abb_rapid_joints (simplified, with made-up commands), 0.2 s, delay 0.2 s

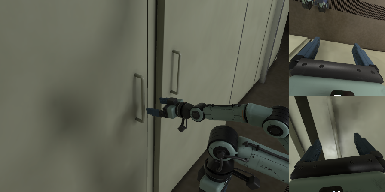R joints -56 39 -58 80 23 -7 -10, 627 -82 1083, 97 1 -26, -1 100 0, 94. L joints 32 -25 19 85 -9 104 -19, 165 313 1167, 0 0 -100, 0 100 0, 94. Torso joints 249. Camera -12 852 1873, 50 -67 -55, -80 -60 0
T_ROB_R: MoveAbsJ [-56.3,39.4,-58.3,80.4,23.1,-6.6,-9.9], v10, fine, tool0;
T_ROB_R: g_MoveTo 94.0;
T_ROB_L: MoveAbsJ [32.1,-24.7,19.1,85.0,-9.3,103.9,-18.8], v10, fine, tool0;
T_ROB_L: g_MoveTo 94.0;
Set_torso [248.6];

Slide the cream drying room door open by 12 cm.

T_ROB_R: MoveAbsJ [-62.4,35.3,-60.9,87.9,29.4,-9.3,-18.2], v150, fine, tool0;
T_ROB_L: MoveAbsJ [32.1,-24.7,19.0,85.0,-9.2,103.9,-18.8], v10, fine, tool0;
